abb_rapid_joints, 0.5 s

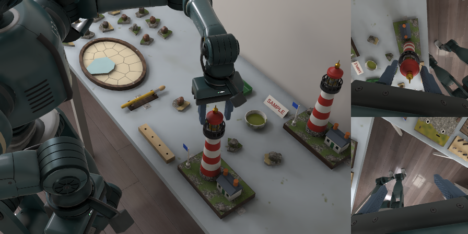R joints -6 123 19 118 -56 83 -146, 347 -332 1176, 0 0 -100, 0 -100 0, 110. L joints 89 29 -83 93 -91 97 2, 481 106 1059, -1 0 -100, -88 -47 0, 54. Torso joints 461. Base. Camera 583 -626 1850, -18 66 -73, 97 26 -1
T_ROB_R: MoveAbsJ [-6.5,123.4,18.6,118.2,-55.9,83.1,-146.4], vmax, fine, tool0;
T_ROB_R: g_MoveTo 110.0;
T_ROB_L: MoveAbsJ [88.6,29.2,-82.5,92.7,-90.6,97.1,1.7], vmax, fine, tool0;
T_ROB_L: g_MoveTo 53.5;
Set_torso [461.1];
Set_base [0.0,0.0,0.0];

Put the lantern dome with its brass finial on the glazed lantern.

T_ROB_L: MoveAbsJ [92.3,28.5,-80.4,91.4,-87.5,100.9,1.7], vmax, fine, tool0;
Set_base [-0.1,-0.2,0.0];
